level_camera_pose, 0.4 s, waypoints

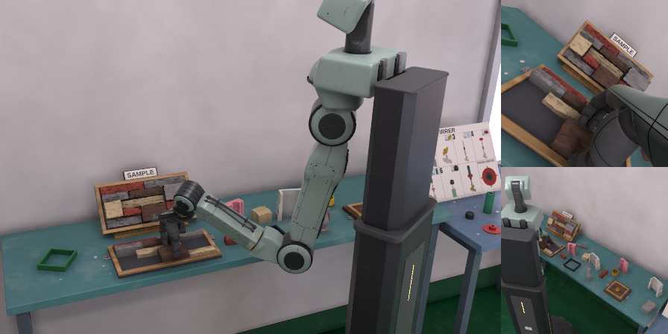R -226 953 1589, 0 100 0, -41 0 91, 51, tips 20 19 149, 31 89 150, 8 89 150, -14 52 67. Base. Camera 1802, 1 39 92, 100 -2 0
R444738647500600500459500591051t500500500i500500500m500500500r500500500 B500500500

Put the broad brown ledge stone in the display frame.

R443739647500600500459500591036t501510499i500495499m500495499r500499501
